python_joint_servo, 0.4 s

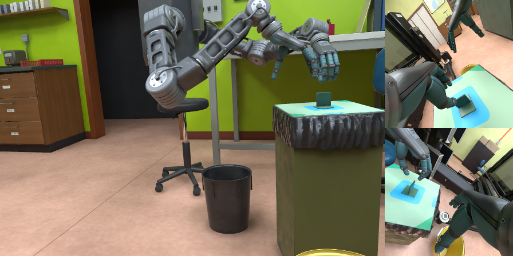R joints 16 43 1 124 40 -95 22, 502 -341 734, 0 0 -100, 100 0 0, 96, tips 15 -12 123, 21 106 124, 4 106 125, -13 107 122. L joints 64 0 -57 64 70 -61 -25, 596 -167 710, 4 -16 -99, -27 95 -17, 32, tips 15 -23 124, 21 -70 125, 4 -71 125, -12 -71 122. Torso joints 70. Base. Camera 525 -1387 792, -32 93 -20, 95 31 -7
right.servo_j([0.276, 0.747, 0.009, 2.160, 0.693, -1.656, 0.381])
right.gripper.move(0.096)
right.move_thumb(0.015, -0.012, 0.123)
right.move_index(0.021, 0.106, 0.124)
right.move_middle(0.004, 0.106, 0.125)
right.move_ring(-0.013, 0.107, 0.122)
left.servo_j([1.118, -0.001, -0.999, 1.120, 1.219, -1.072, -0.436])
left.gripper.move(0.032)
left.move_thumb(0.015, -0.023, 0.124)
left.move_index(0.021, -0.070, 0.125)
left.move_middle(0.004, -0.071, 0.125)
left.move_ring(-0.012, -0.071, 0.122)
torso.move(0.070)
base.move(0.000, 0.000, 0.000)

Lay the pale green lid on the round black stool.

left.servo_j([1.108, -0.003, -0.999, 1.107, 1.219, -1.063, -0.453])
left.move_thumb(0.015, -0.023, 0.125)
left.move_index(0.021, -0.071, 0.125)
